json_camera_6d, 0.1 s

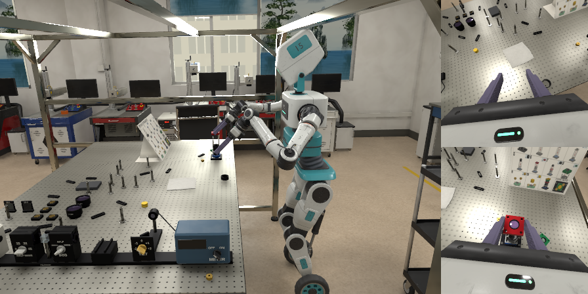R -37 -107 2212, -71 67 22, 1 -30 96, 53. L -7 13 1687, -63 67 39, 26 -29 92, 65. Base. Camera 741, -2 -96 -29
{"right": {"position": [-0.037, -0.107, 2.212], "rotation": [-0.707, -0.678, -0.203, 0.009, -0.296, 0.955], "gripper": 0.053}, "left": {"position": [-0.007, 0.013, 1.687], "rotation": [-0.731, -0.682, -0.007, 0.264, -0.292, 0.919], "gripper": 0.065}, "base": [0.000, 0.000, 0.000]}

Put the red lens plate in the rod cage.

{"right": {"position": [-0.034, -0.095, 2.220], "rotation": [-0.710, -0.675, -0.203, 0.010, -0.297, 0.955], "gripper": 0.043}, "left": {"position": [-0.008, 0.014, 1.687], "rotation": [-0.731, -0.682, -0.007, 0.263, -0.292, 0.920], "gripper": 0.065}, "base": [0.000, 0.000, 0.000]}
